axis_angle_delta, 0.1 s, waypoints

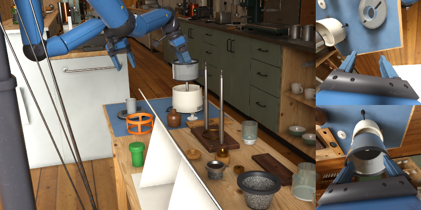R 655 31 216, 33 -10 -94, 30 96 0, 85. L 457 216 204, 34 0 -94, -60 77 -22, 67. Base. Camera -247 -1242 524, 48 82 -30, 85 -52 -5

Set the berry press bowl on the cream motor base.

right position: 0.6 0.4 -0.3; rotation: 0.58 -0.67 0.46 0.4; gripper: 9.0
left position: 0.0 -0.1 0.1
base: 0.0 0.0 0.0
